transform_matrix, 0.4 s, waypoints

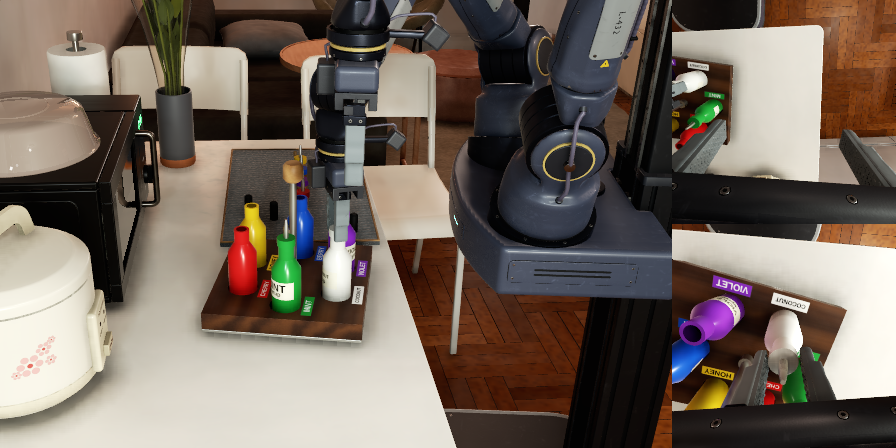R 372 147 894, 0 0 -100, -29 96 0, 30. L 349 383 1110, 0 0 -100, 0 100 0, 110. Base. Camera 348 1308 1474, 2 -90 -44, -100 -3 2
right matrix: -0.956 -0.293 -0.002 0.372 -0.293 0.956 -0.003 0.147 0.003 -0.002 -1.000 0.894; gripper: 0.030
left matrix: -1.000 0.000 -0.002 0.349 0.000 1.000 -0.001 0.383 0.002 -0.001 -1.000 1.110; gripper: 0.110
base: 0.000 0.000 0.000

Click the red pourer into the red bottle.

right matrix: -0.956 -0.293 -0.001 0.372 -0.293 0.956 -0.001 0.147 0.001 -0.001 -1.000 0.901; gripper: 0.040
left matrix: -1.000 0.000 -0.001 0.349 0.000 1.000 0.000 0.383 0.001 0.000 -1.000 1.109
